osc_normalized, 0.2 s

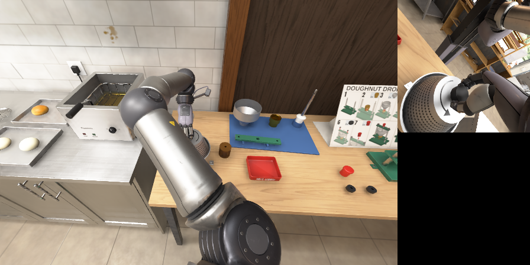R 344 -447 191, 0 -1 -100, -47 88 0, 29, tips 13 18 104, 21 60 106, 6 59 106, -8 35 48. Base. Head -61 45. Camera 92 -73 647, 35 -62 -71, -87 -49 0

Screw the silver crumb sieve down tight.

[-0.001, 0.002, -0.003, 0.001, -0.002, -0.664, 0.64, 0.000, 0.000, 0.000, 0.000, 0.000, 0.000, 0.000, 0.000, 0.000, 0.000, 0.006, -0.006, 0.000, 0.000, 0.000, 0.000, 0.000]
